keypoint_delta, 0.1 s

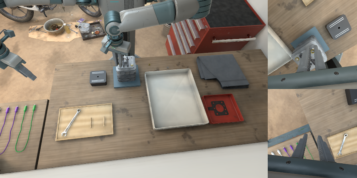R -513 586 355, 0 100 0, 91 0 -41, 33. L -71 612 454, 0 100 0, -94 0 34, 12. Base. Camera 813, 2 90 44, 100 -2 0

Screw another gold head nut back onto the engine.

R500500500 L500508500512500495489500503 B500500500
